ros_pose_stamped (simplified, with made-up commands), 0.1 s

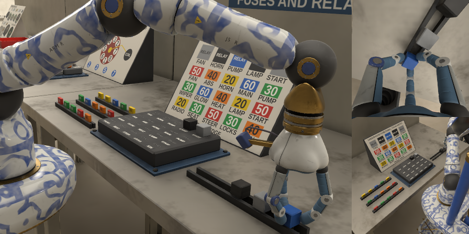R 401 -498 915, -1 0 -100, 100 0 -1, 30, tips 0 -22 146, 20 11 146, -21 12 146. Base. Camera -113 -846 1258, 58 76 -29, 80 -60 3
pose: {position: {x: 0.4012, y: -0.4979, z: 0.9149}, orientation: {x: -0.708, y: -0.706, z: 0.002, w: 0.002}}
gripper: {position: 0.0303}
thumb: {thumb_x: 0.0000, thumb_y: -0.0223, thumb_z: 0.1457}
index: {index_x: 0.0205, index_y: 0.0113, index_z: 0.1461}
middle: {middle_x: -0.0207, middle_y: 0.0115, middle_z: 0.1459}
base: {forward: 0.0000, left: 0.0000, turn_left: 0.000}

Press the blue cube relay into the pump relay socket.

pose: {position: {x: 0.4012, y: -0.4980, z: 0.9147}, orientation: {x: -0.708, y: -0.706, z: 0.003, w: 0.002}}
gripper: {position: 0.0122}
thumb: {thumb_x: 0.0000, thumb_y: -0.0103, thumb_z: 0.1407}
index: {index_x: 0.0044, index_y: 0.0023, index_z: 0.1381}
middle: {middle_x: -0.0058, middle_y: 0.0035, middle_z: 0.1379}
